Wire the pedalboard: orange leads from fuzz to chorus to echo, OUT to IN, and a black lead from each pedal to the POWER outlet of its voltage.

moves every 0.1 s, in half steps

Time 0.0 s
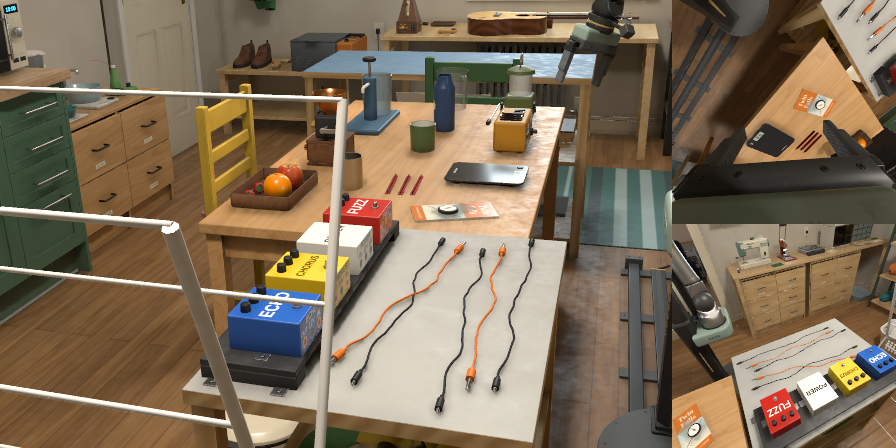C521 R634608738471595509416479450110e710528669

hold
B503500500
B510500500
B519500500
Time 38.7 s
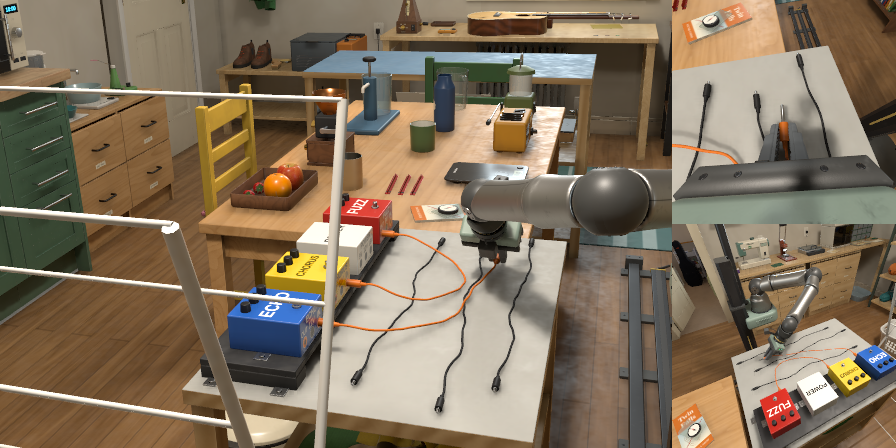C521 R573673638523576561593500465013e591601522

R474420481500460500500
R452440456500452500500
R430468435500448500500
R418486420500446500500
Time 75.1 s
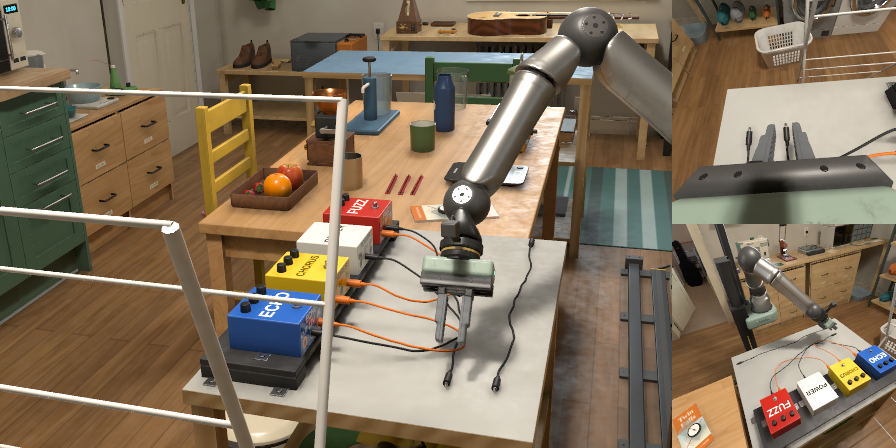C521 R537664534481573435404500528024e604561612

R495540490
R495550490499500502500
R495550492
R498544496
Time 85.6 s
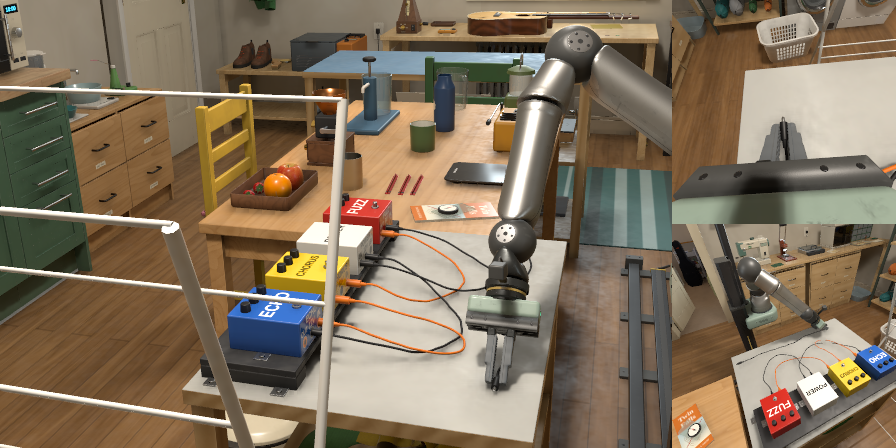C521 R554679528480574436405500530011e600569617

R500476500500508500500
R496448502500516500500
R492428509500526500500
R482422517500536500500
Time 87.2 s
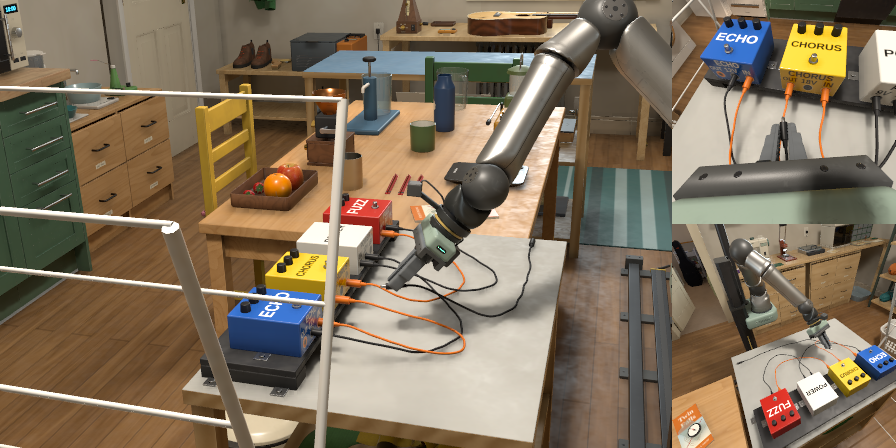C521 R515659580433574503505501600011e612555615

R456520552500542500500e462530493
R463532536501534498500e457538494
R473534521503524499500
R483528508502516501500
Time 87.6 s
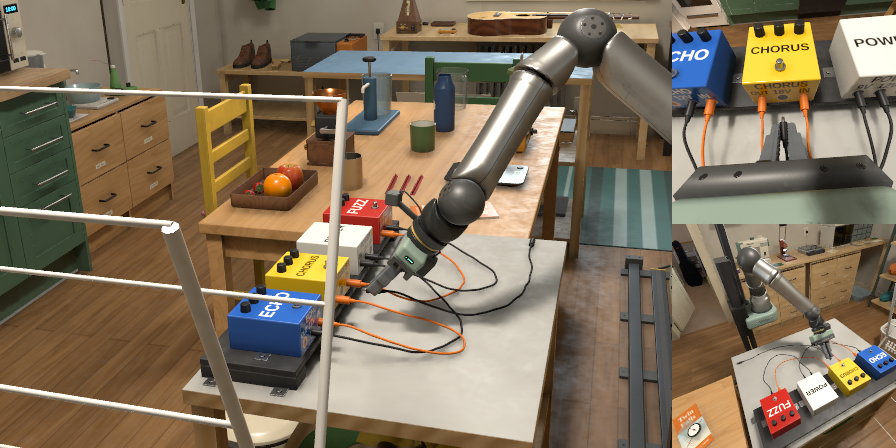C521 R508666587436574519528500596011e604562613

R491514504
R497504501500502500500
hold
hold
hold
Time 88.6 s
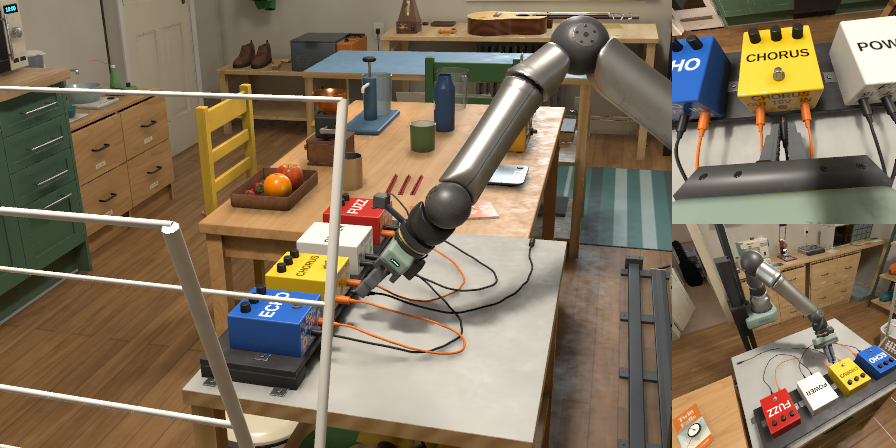C521 R502666588437575520530500595011e600564612

R474500507e491516504
R477500507
R479498508
R480498506
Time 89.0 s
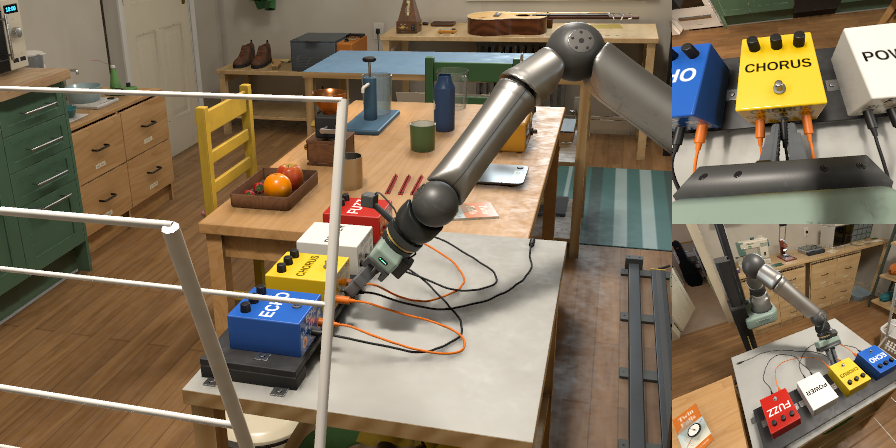C521 R499666589438576520530500595011e599567612

R477498507
R478498505500500504500
hold
R486498503
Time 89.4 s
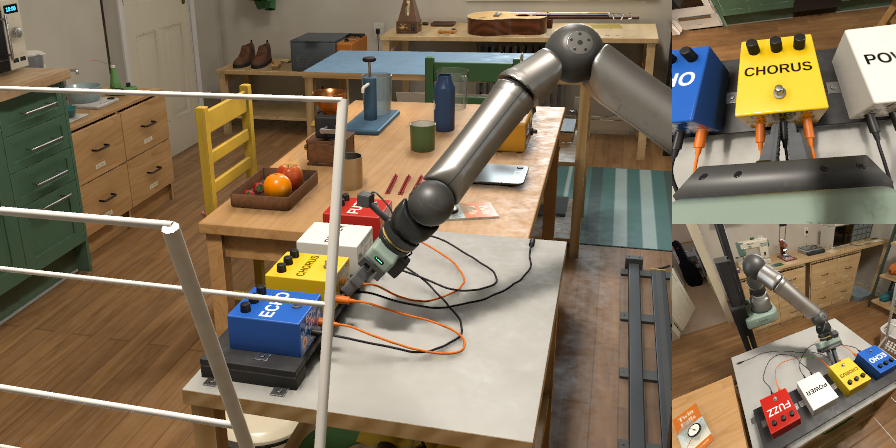C521 R497666590438576519530501595011e598568612

hold
R488498504
R492498502
R497498501
R500498500
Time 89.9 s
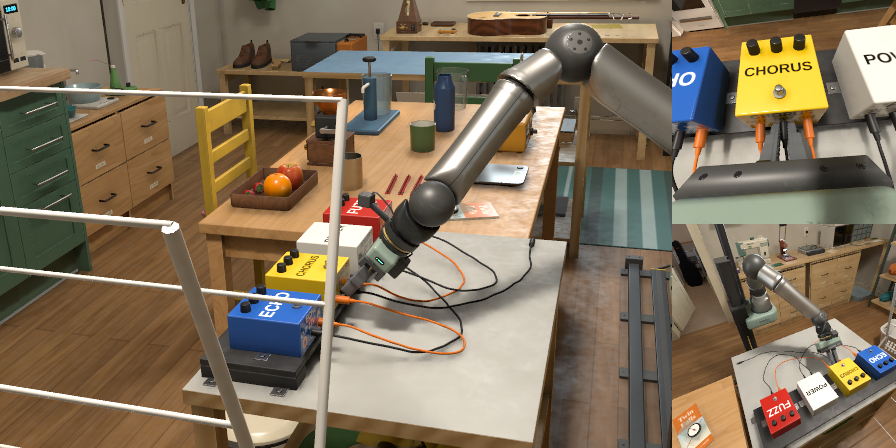C521 R497667590437575519530501595011e598568612

R500498500502500501512
hold
hold
hold
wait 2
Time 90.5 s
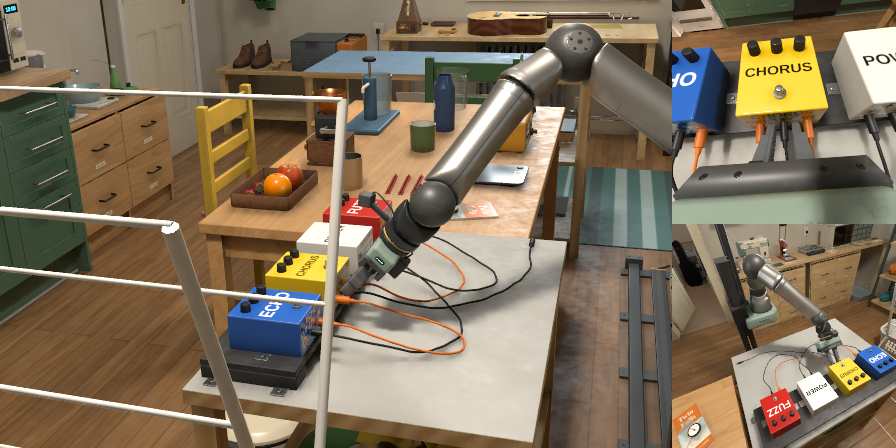C521 R497666590437575520530500595023e598567612

R513478498500506500500
R528456501500512500500e526464495
R553454521500520500500e539454501
R574470551500530500500e548450502
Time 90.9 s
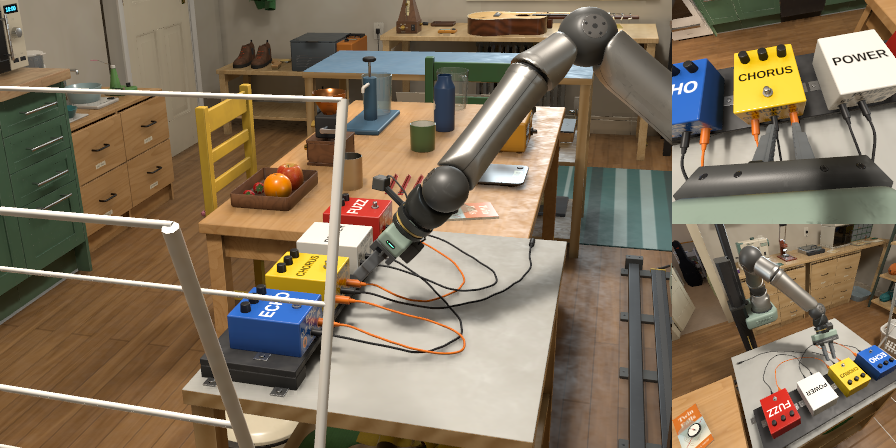C521 R506658593439575527542500591023e603561611

R588484567500534500500e550454503
R592498579500536500500e550460507
R595502585498538499500e547466508
R598502585499540497500e545468507
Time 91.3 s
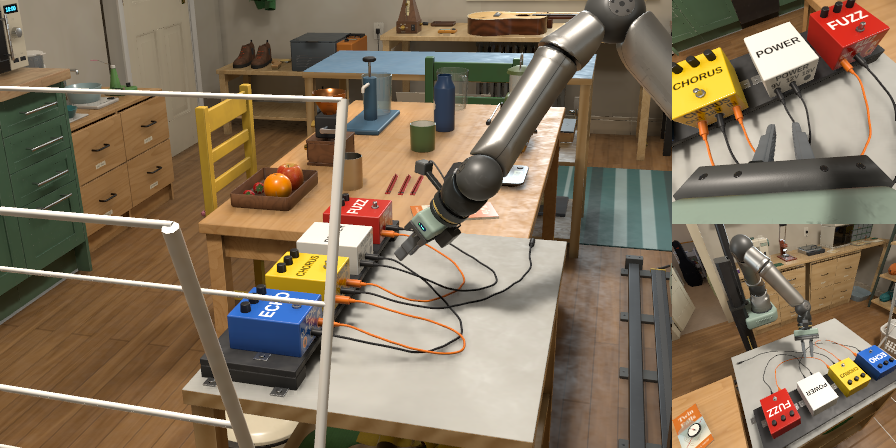C521 R524657608447575540562501578023e614551612

R599502583501540498500e543472506
R596502584500538500500e545474504
R598502585500538500500e543476503
R599502583499540497500e540478504
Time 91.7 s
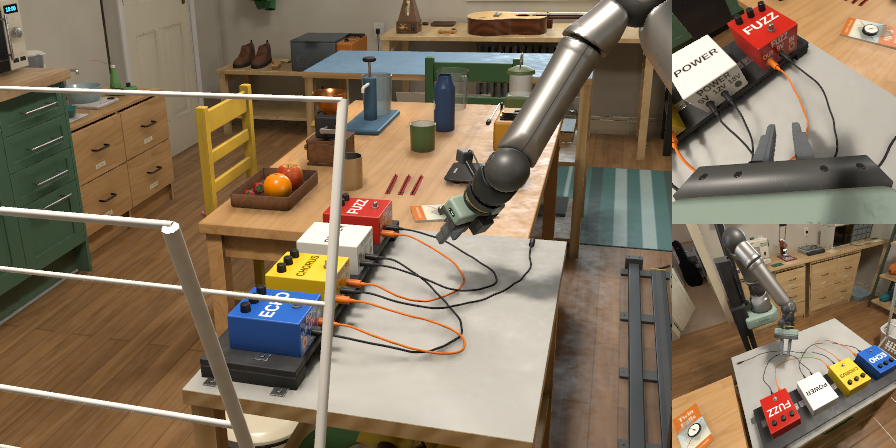C521 R548658629464575555584501554023e625545613

R598502580499538497500e540480504
R598502580500538500500e540484504
R598502580500538500500e537486504
R598502580501538498500e535488505
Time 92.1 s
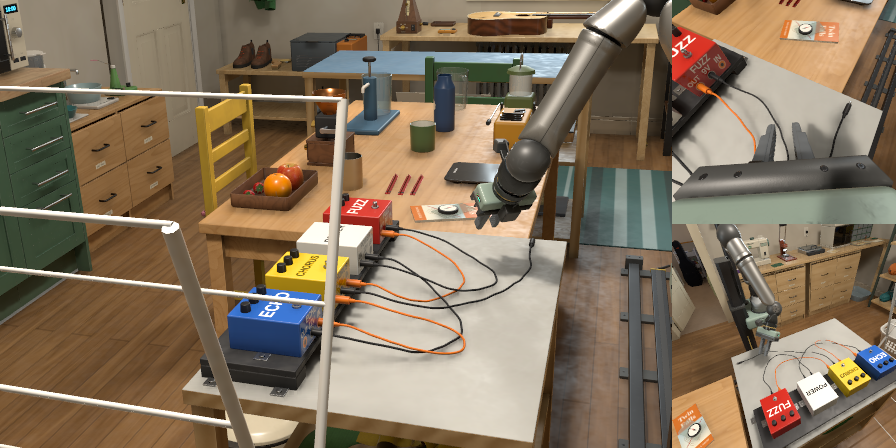C521 R567658644479575562595501531023e634541614

R598502580501538498500e534490507
R598502577498540499500e531494510
R590506570498542499500e523500516
R578512560500542500500e510508522
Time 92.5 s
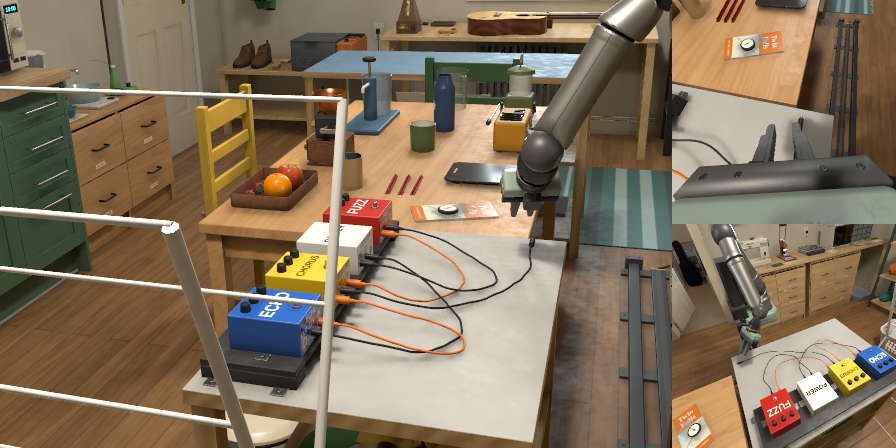C521 R591659663502576565600501497023e640540617

R551520536501540498500e492518528
R524524515501536498500
R508522503500526500500
R504516500500516500500
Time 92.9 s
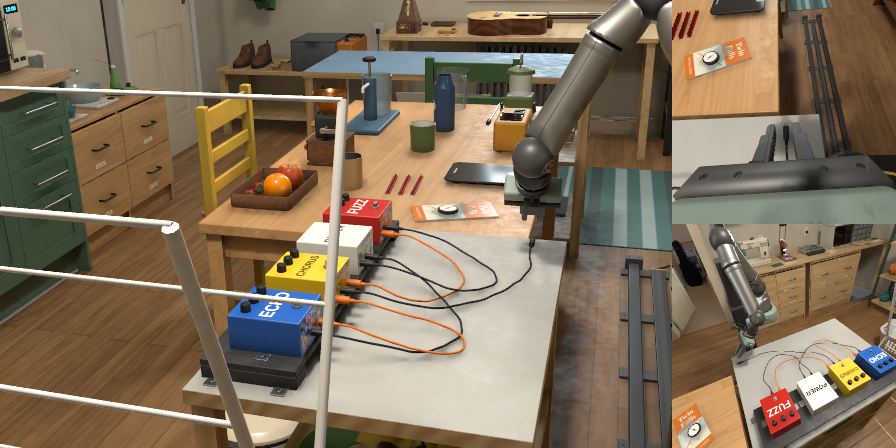C521 R596664666517576563596501473023e637544622

R501508498500508500500
hold
hold
hold
hold
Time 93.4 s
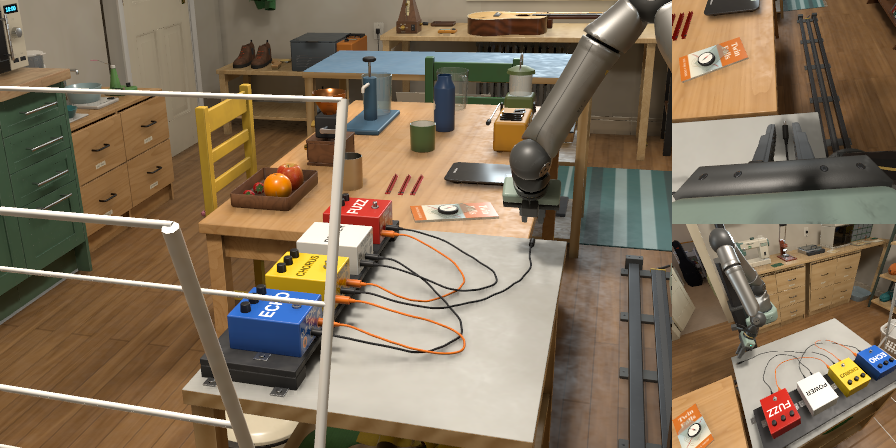C521 R596665666519576563596500471023e636545623

hold
hold
R503518507
R503536514501502498500
R503548514
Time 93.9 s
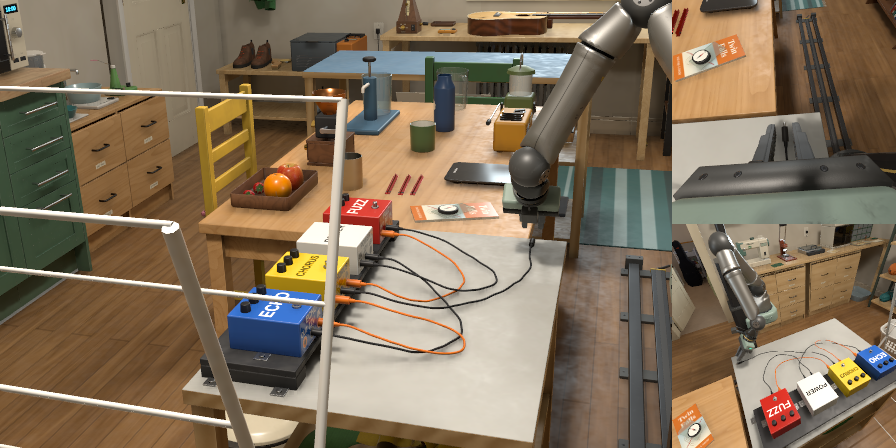C521 R597670668520575563595500470023e634548626

R502548508e479534534
R501540506
R501532503
R500520500
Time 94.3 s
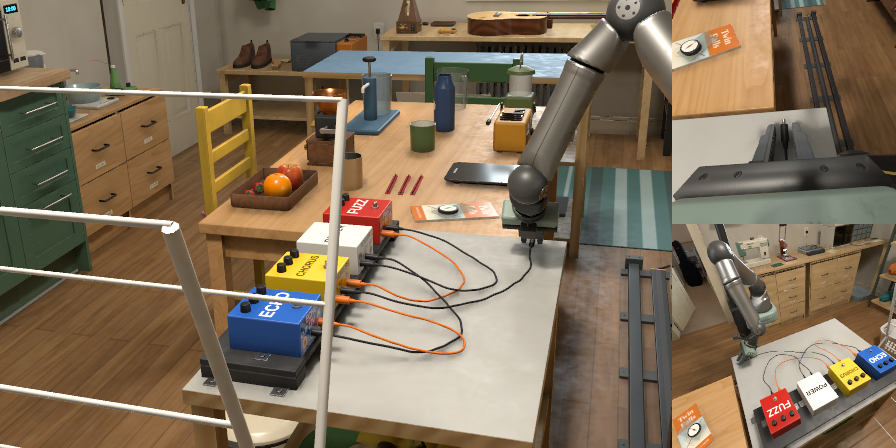C521 R597678669520575563595500470023e630554631

R500508500
R500502500
R500500500500500500477
hold
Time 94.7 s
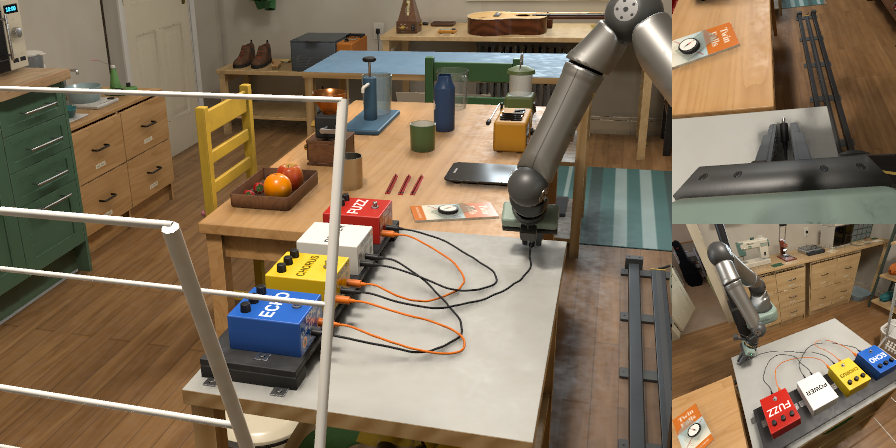C521 R597679669520575563595500470011e629555632

hold
hold
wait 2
R498472499500492500500
R494442499500480500500
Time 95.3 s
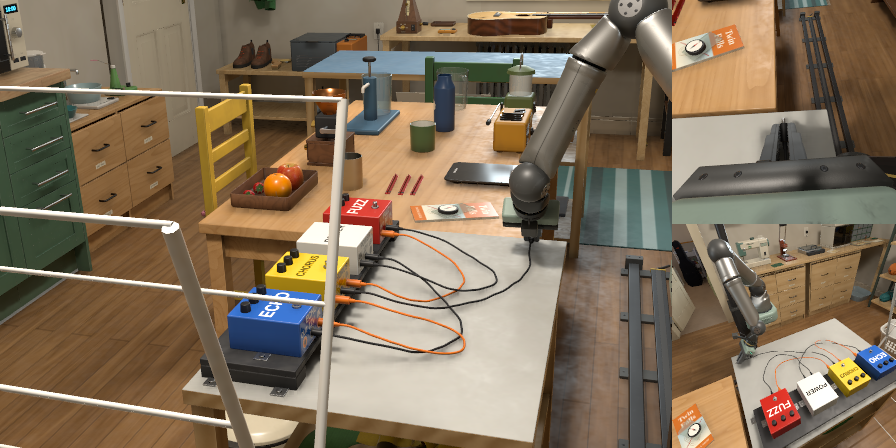C521 R597674669517575564597500475011e630553630

R483420494500468500500e551440449
R462418486500458500500e553440441
R432440469500452500500e528460451
R404470454500446500500e500484474
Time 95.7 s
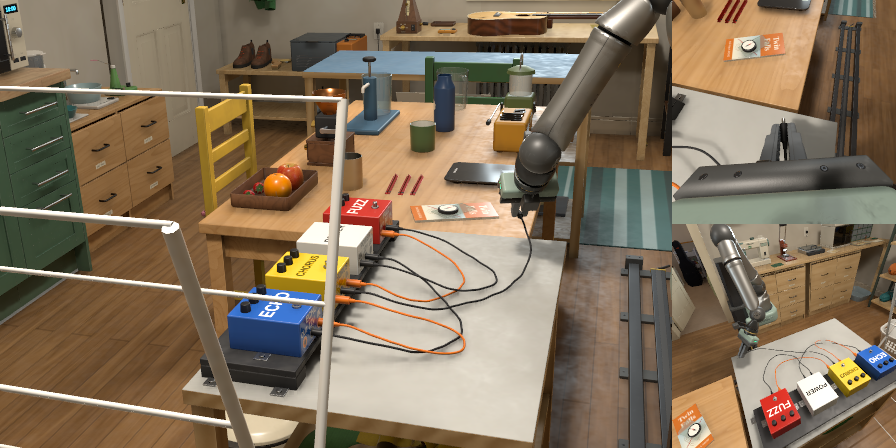C521 R588660665499575566600500502011e639541619

R389490447500442500500e485500490
R386498441500442500500e479508499
R384498440499442502500e477512502
R384498440499442502500e477514507
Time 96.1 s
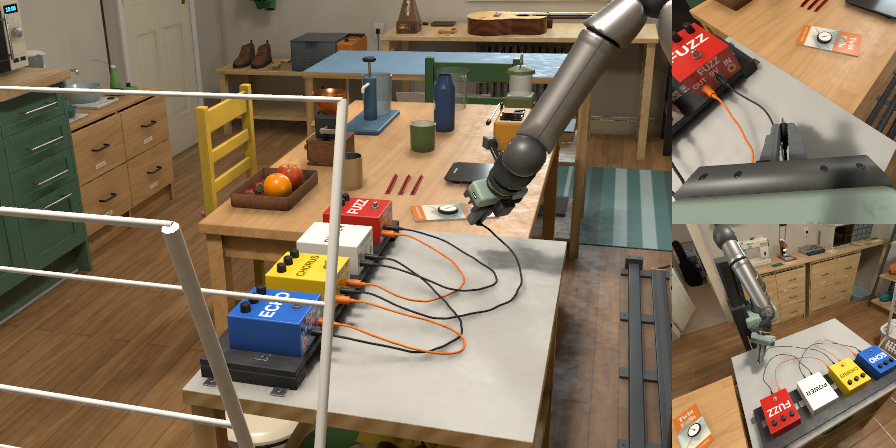C521 R560659651467575557587500550011e635542618

R387498439500442500500e475516510
R387498439500442500500e473520514
R389500440499444502500e469524516
R397504445499446502500e468528518
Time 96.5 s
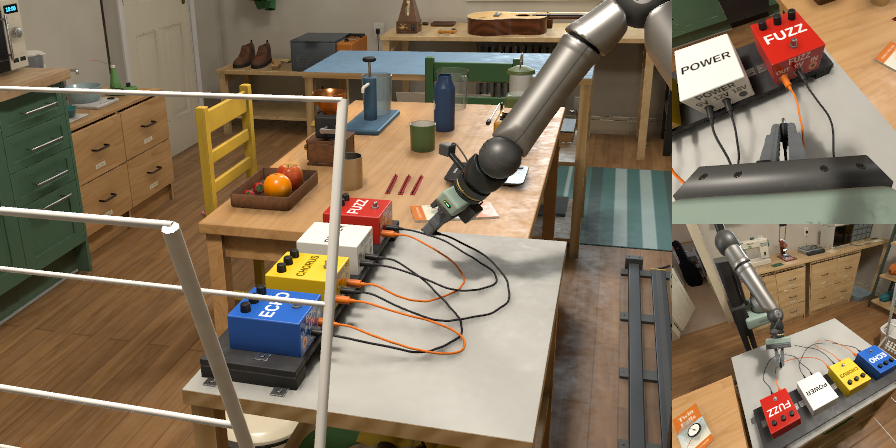C521 R535659638447575538558500582011e629547620

R414518460499450502500e469536528
R434532480499458502500e471542536
R457536494500470500500e478542536
R476532501500482500500e485534531
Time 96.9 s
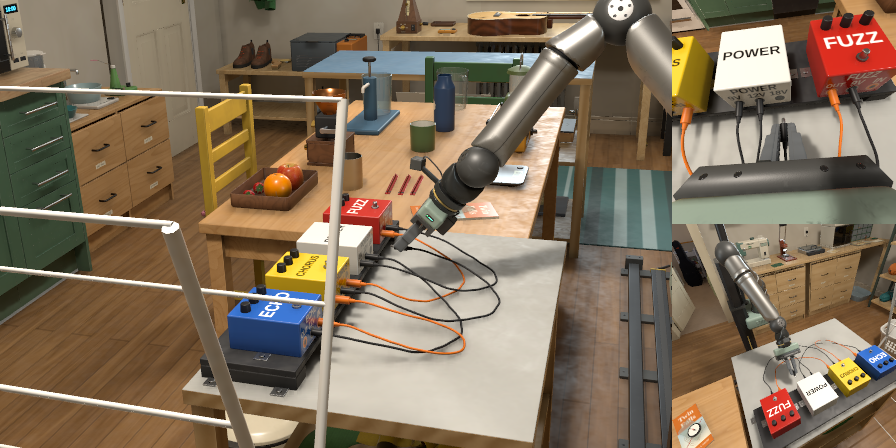C521 R523665633438575522532499595011e622555627

R489518503500490500500
R496506502
hold
hold
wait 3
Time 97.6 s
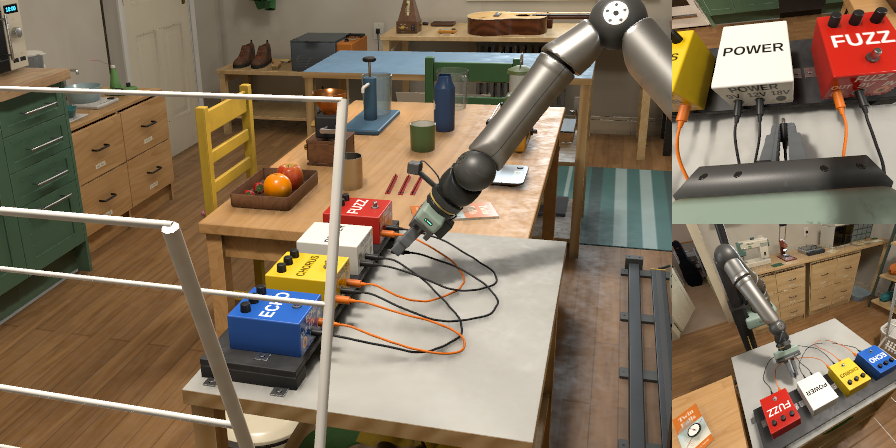C521 R522666634437575520530500595011e621557629

R482500506498500499500
R466500509
R464500508498500499500
R473500509
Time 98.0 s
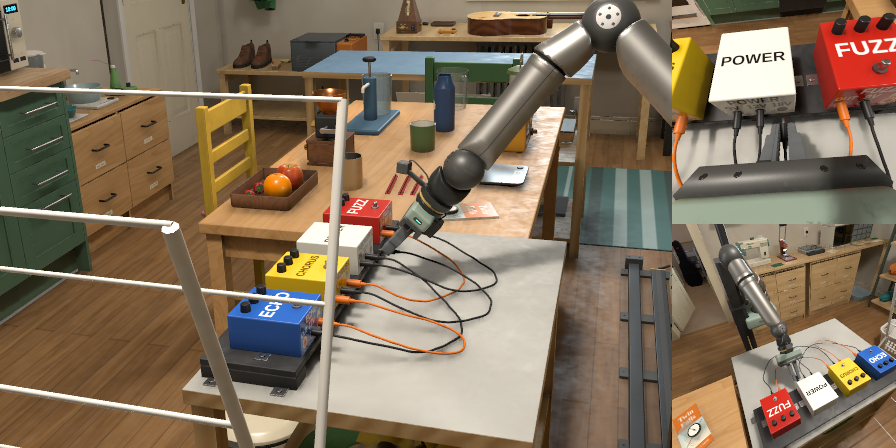C521 R516667635438576519530500596011e617558625

R476500509
R480500506
R481498504e486506489
R477498507e486508492
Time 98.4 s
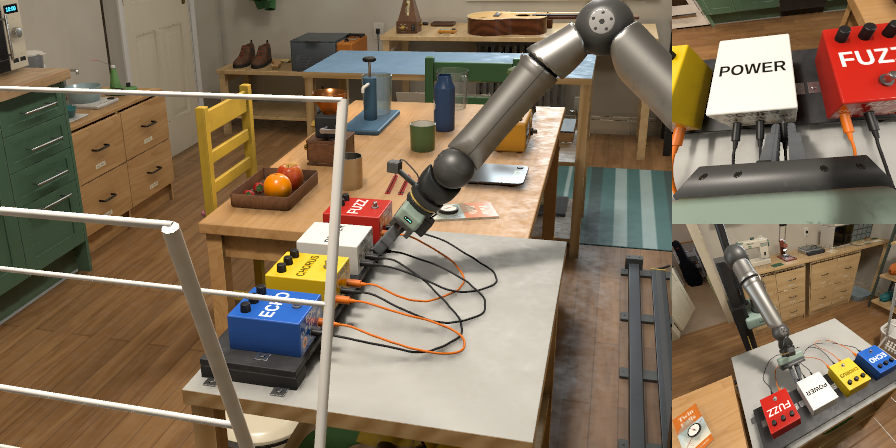C521 R513667636438577519530501596011e613559621

R481498507e490506496
Re495506504
hold
hold
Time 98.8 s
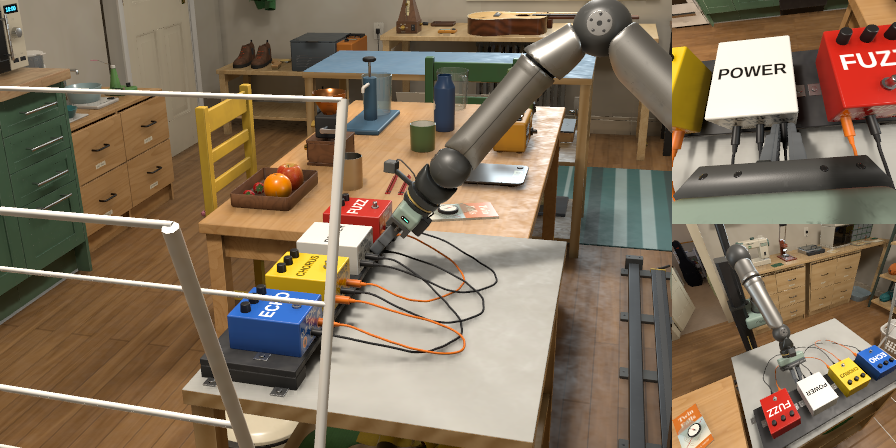C521 R511667636439577518529501596011e612559620

R493496503
R499496502
R502496501
R502498501499502502513
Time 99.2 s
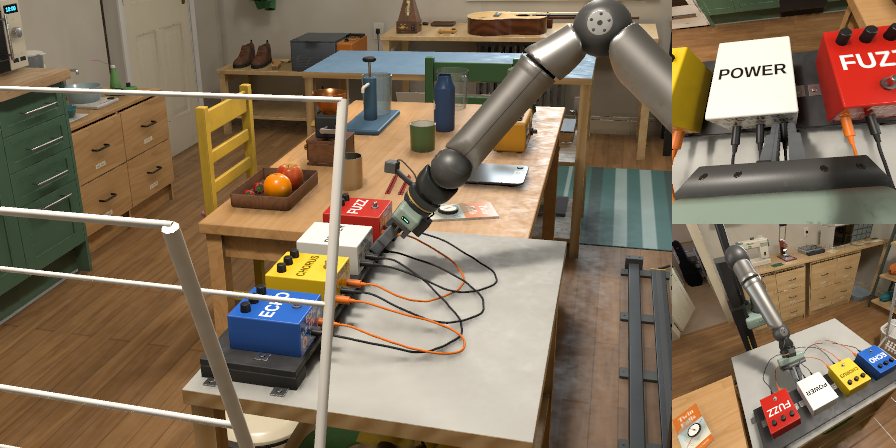C521 R511667636438576519530500596011e613559622

hold
R502498501500500500500
hold
hold
hold
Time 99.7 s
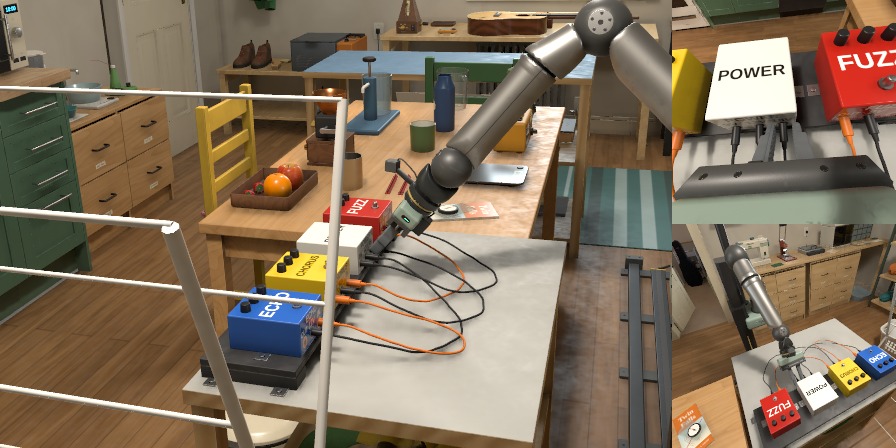C521 R512666637438576519530501595024e613559622

R513476494
R530450490500500500537
R550430484e553436460
R569426480
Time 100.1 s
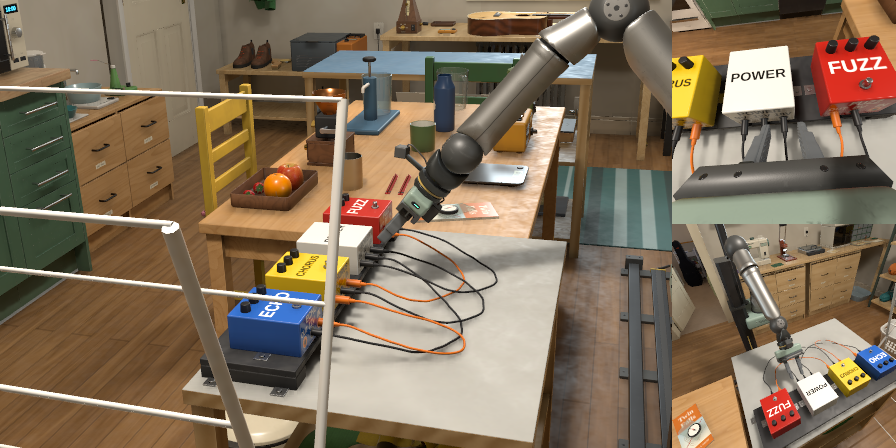C521 R518657635438576519530501595053e619550616

R580426477
R580432474
R566444477500500500500e567452445
R551458482e564472488
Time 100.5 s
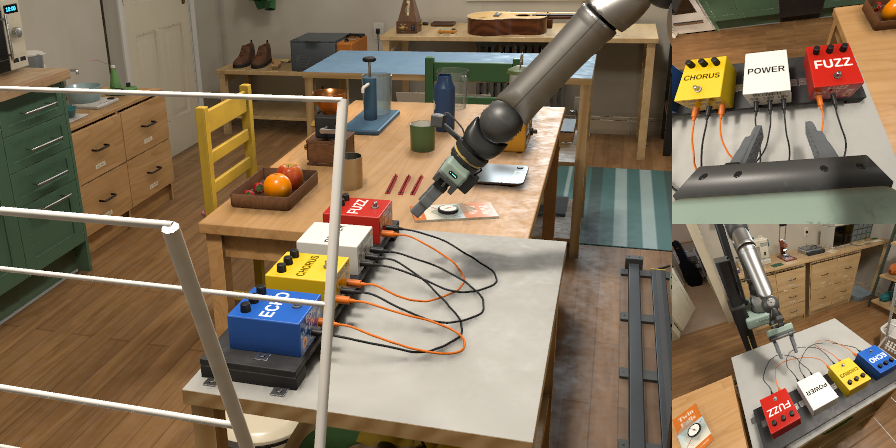C521 R534641629438576519530501595061e635536602

R530480493e541488507
R511494497e515496507
Re501500503
hold
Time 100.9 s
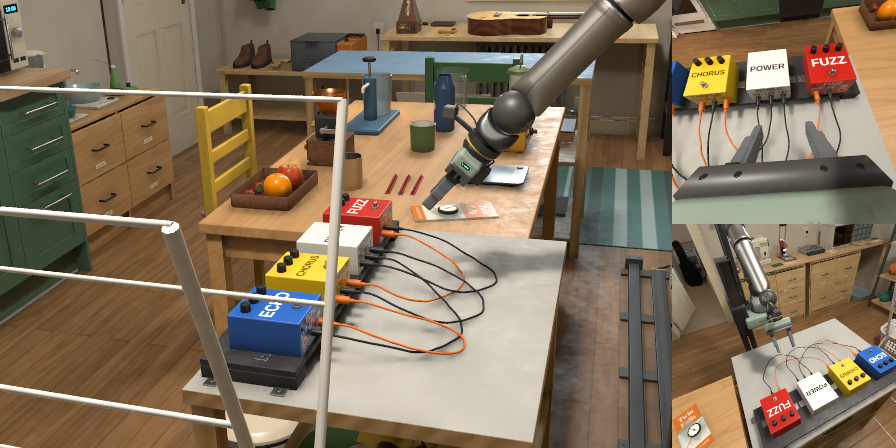C521 R538639628438576519530501595061e641534603

hold
R485512505500500500462
R470526510502500501500
R454540514e453530537
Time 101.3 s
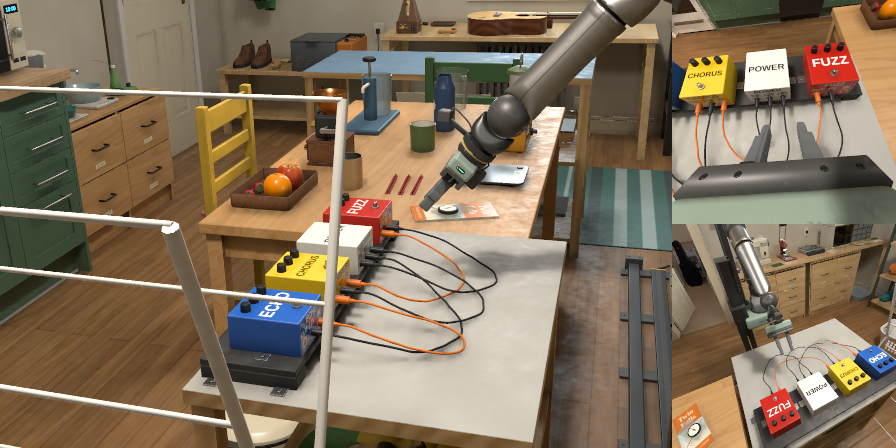C521 R535642630438576519530500595023e636536603

R443550516502500504500e452550574
R430558525501500506500e446564582
R425564522e440572573
R436564519502500504500
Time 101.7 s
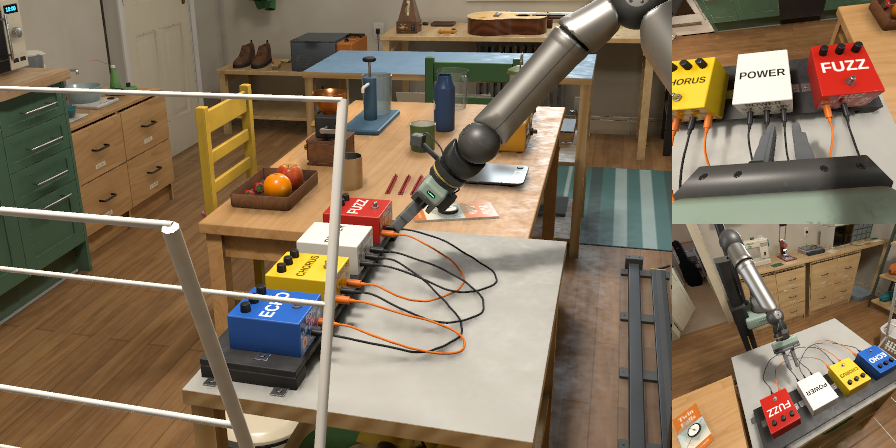C521 R521654634436575520530500595023e624549619

R453560515
R469548509
R482536503
R492520502
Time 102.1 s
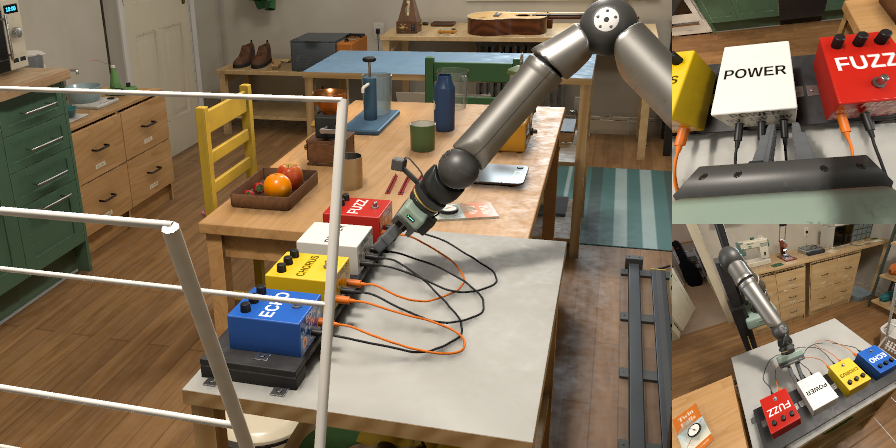C521 R513666636435574520530500595023e616560627

R498508503
R500502500
hold
hold
hold
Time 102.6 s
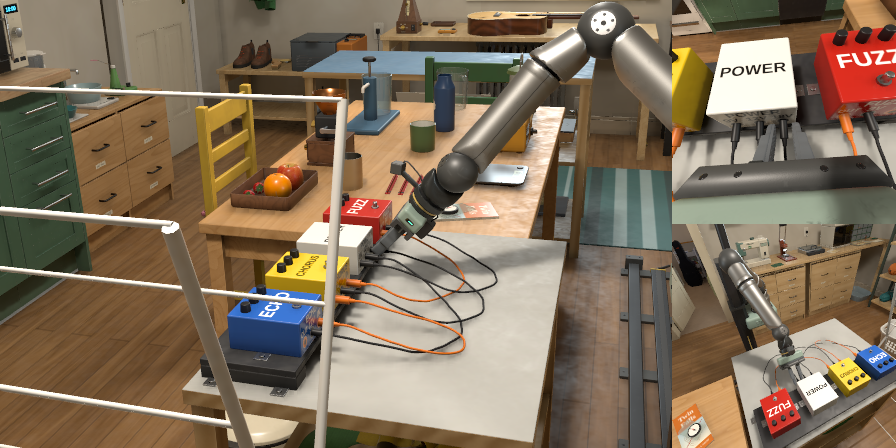C521 R513667636435573520530500595023e616561628

R500500500500500500478
hold
hold
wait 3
R496500502
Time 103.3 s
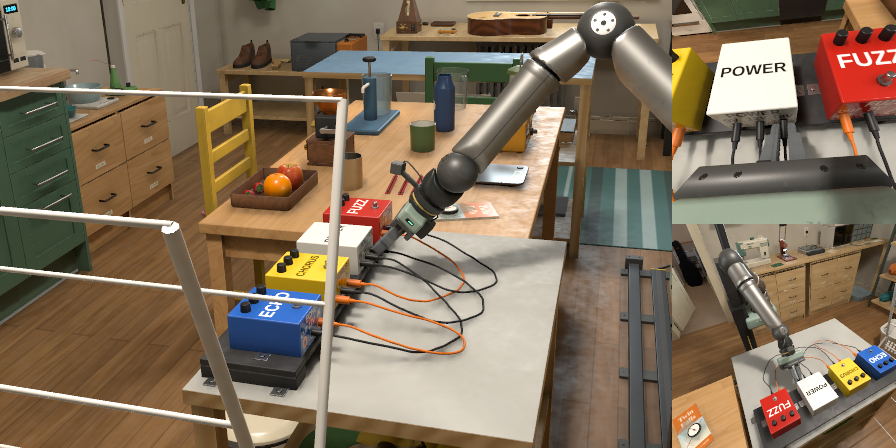C521 R512667636435573520530500595011e616561628

R491500504
R485500505
R481500507
hold
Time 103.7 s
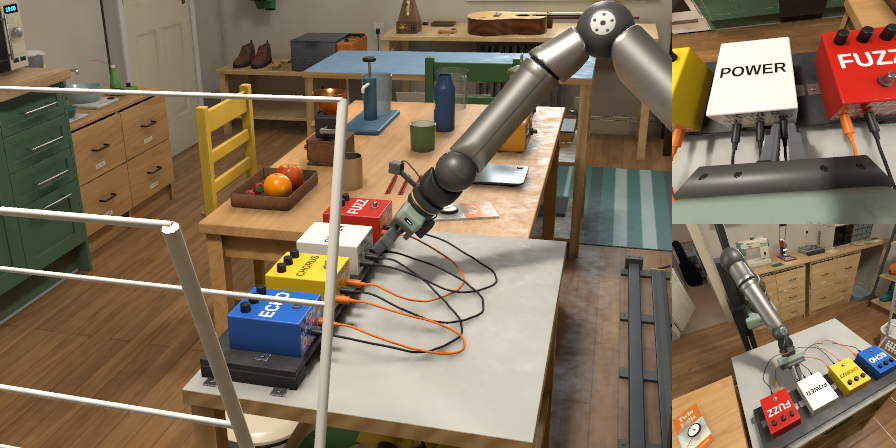C521 R512667636436574520530500595011e615560626

hold
R488500504
R493500503e508512521
R496500502
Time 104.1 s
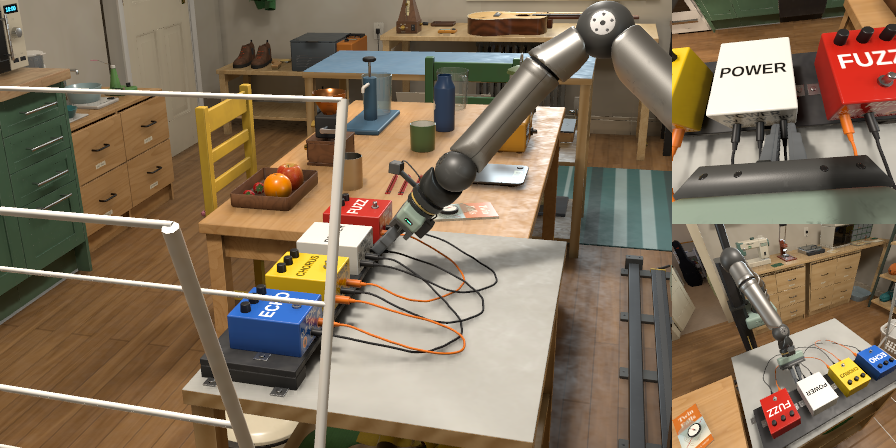C521 R512667636436574520530500595011e615561627

R499500502501500503513
hold
R500500500
hold
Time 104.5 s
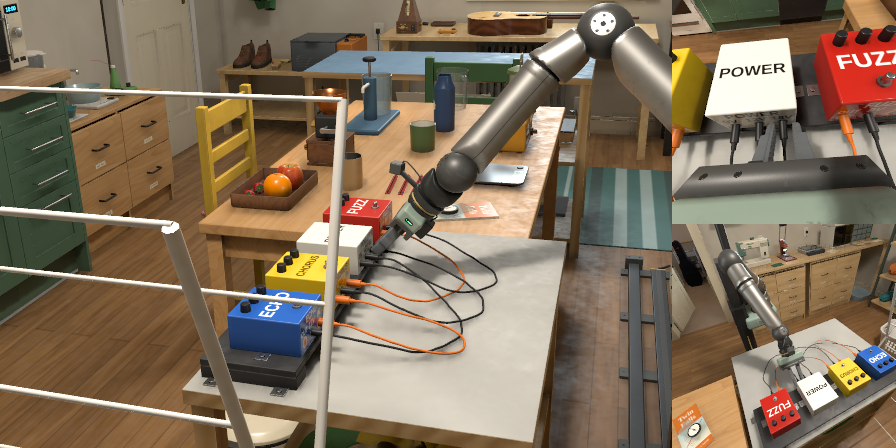C521 R512667636435573520530500595024e616562629

hold
hold
R512476496
R529448492500500500537
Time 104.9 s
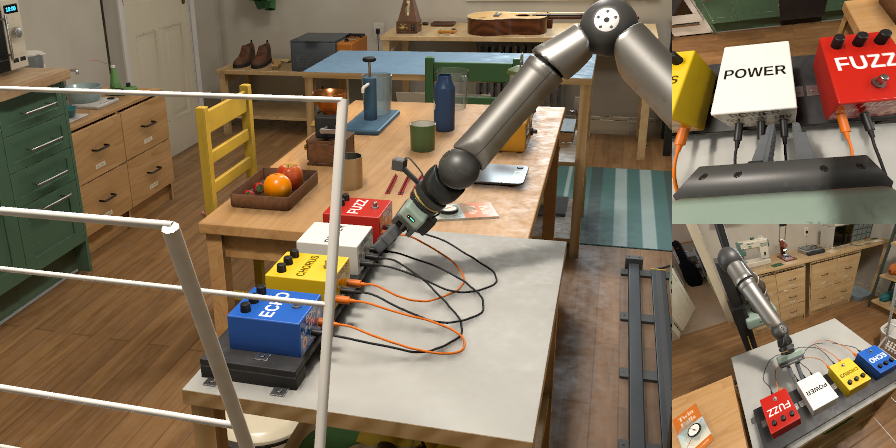C521 R514663636435573520530500595026e617560627

R552430485
R568426478e567424452
R579424476e577424444
R579428476e576430434
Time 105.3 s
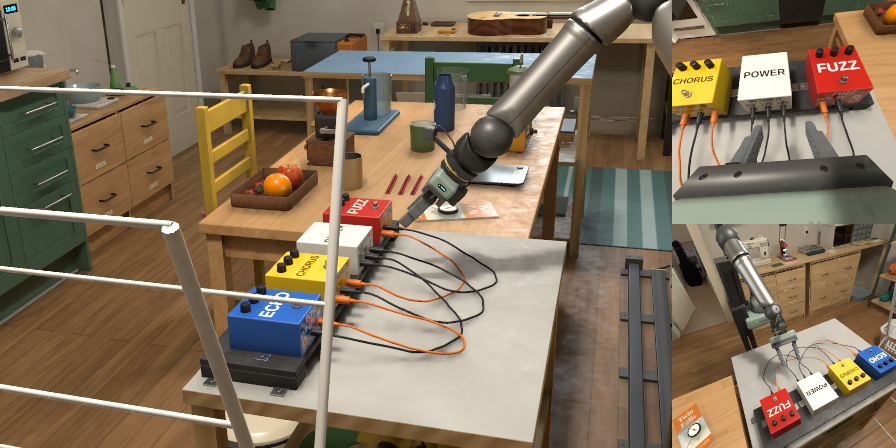C521 R529646631435573521530500595061e631544617

R568442478
R553458483
R527478491
R508494498
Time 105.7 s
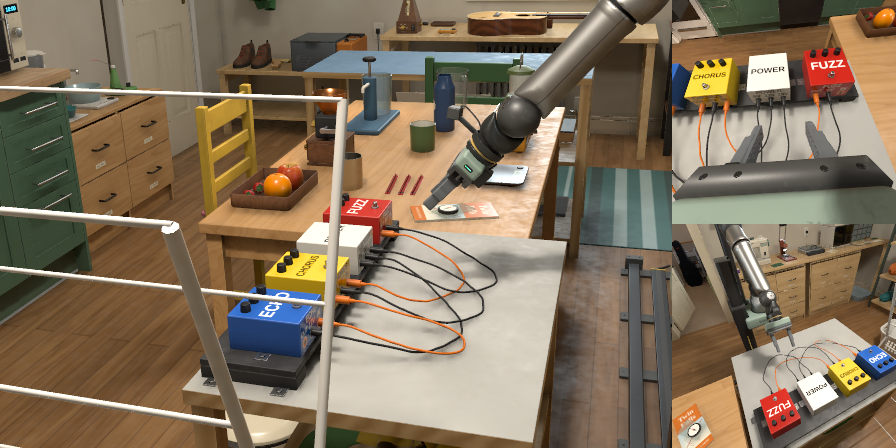C521 R538639628435573521530500595061e642534605

R500502500
hold
hold
hold
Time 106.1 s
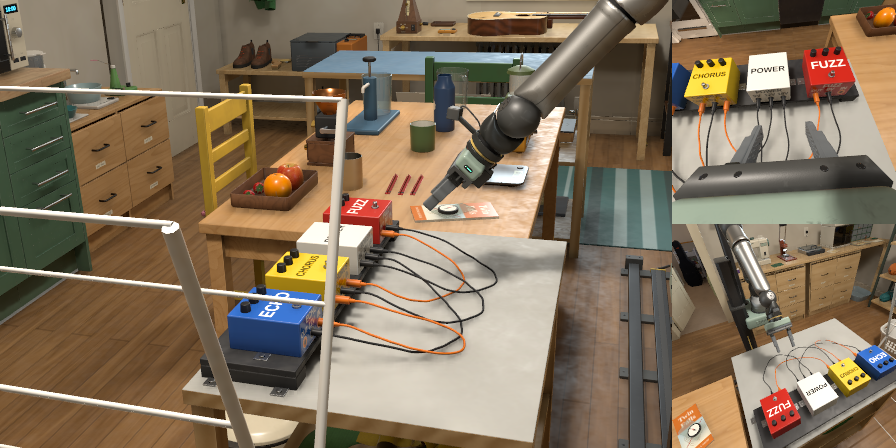C521 R538639628435573520530500595061e642534605

hold
hold
hold
hold
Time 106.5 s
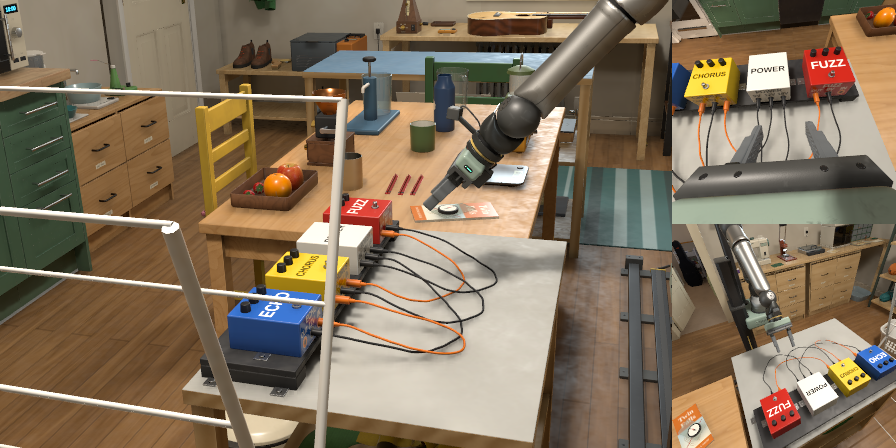C521 R538639628435573520530500595061e642534605

hold
hold
hold
hold
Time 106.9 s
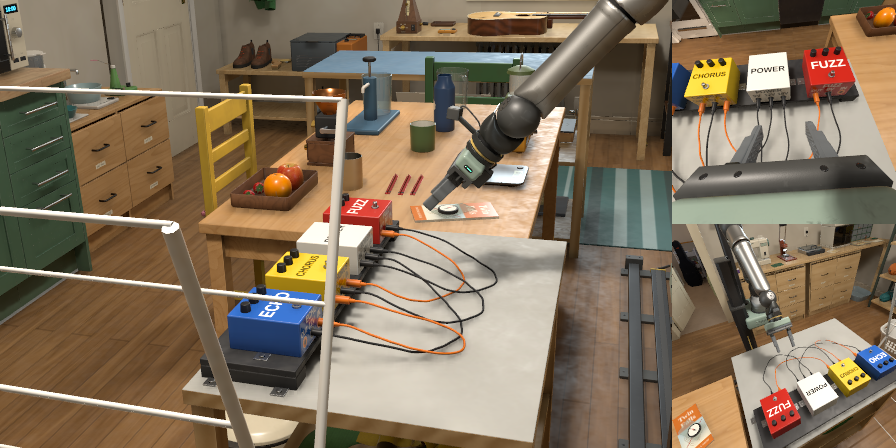C521 R538639628435573520530500595061e642534605

done
